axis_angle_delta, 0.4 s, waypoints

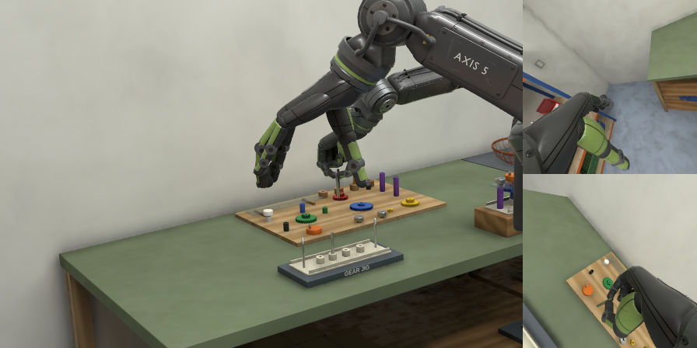R 506 -315 987, 0 0 -100, 93 -36 0, 0, tips 17 35 106, 19 52 108, 7 44 69, -10 41 61, -21 40 55. L 312 475 1224, 0 0 -100, -100 0 0, 96, tips 15 12 123, 21 -106 124, 4 -106 125, -13 -107 122, -28 -104 102. Base. Camera 6 1472 1517, 34 -90 -26, -94 -34 -6

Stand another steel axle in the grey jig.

right position: -3.3 13.1 -1.0; rotation: 0.04 0.05 1.00 9.0; thumb: 0.0 0.2 -0.1; index: 0.0 -0.3 -0.1; middle: 0.0 0.0 0.0; ring: 0.0 -0.1 0.1; little: 0.0 0.0 0.0
left position: 0.0 0.1 0.0; rotation: 0.30 -0.96 0.01 0.1
base: 0.0 0.0 0.0
